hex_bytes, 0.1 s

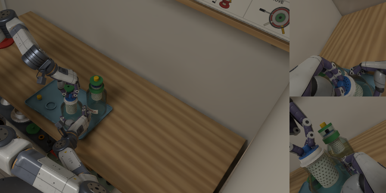R -208 1020 839, -47 32 82, 85 -9 52, 90, tips 15 -3 124, 21 105 124, 4 99 126, -13 96 121, -28 97 106. L -214 909 848, 2 100 -1, -97 2 -23, 8, tips 16 -36 124, 23 -61 125, 6 -57 125, -10 -43 56, -22 -42 51. Base. Camera 1111, 8 72 69, 99 -11 0

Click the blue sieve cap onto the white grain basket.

80080080080080080038E800800800800800800800800800800800800800800800800800812800800800FFF800800800800800800800800800800800800800800800800800800
